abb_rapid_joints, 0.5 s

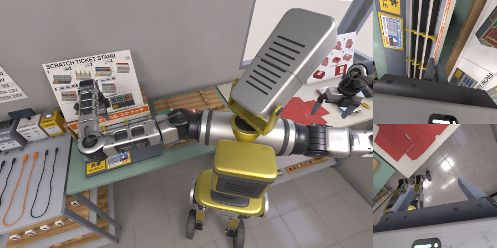R joints 25 104 -5 125 -67 99 -147, 286 -373 277, 0 0 -100, 0 -100 0, 110. L joints 93 123 -83 96 89 -91 -87, 174 646 193, 13 7 -99, 85 51 15, 6. Torso joints 455. Base. Camera -371 97 852, 64 16 -75, 20 -98 -3
T_ROB_R: MoveAbsJ [24.9,104.2,-4.6,124.8,-67.2,99.3,-147.0], vmax, fine, tool0;
T_ROB_R: g_MoveTo 110.0;
T_ROB_L: MoveAbsJ [93.1,123.1,-83.3,95.9,88.9,-90.9,-86.6], vmax, fine, tool0;
T_ROB_L: g_MoveTo 5.8;
Set_torso [454.7];
Set_base [0.0,0.0,0.0];

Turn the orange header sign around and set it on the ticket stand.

T_ROB_R: MoveAbsJ [24.6,104.2,-4.3,124.8,-67.2,99.3,-147.0], vmax, fine, tool0;
T_ROB_L: MoveAbsJ [93.1,123.7,-84.9,96.3,89.0,-89.6,-86.7], vmax, fine, tool0;
T_ROB_L: g_MoveTo 0.3;
Set_base [0.1,0.0,0.0];
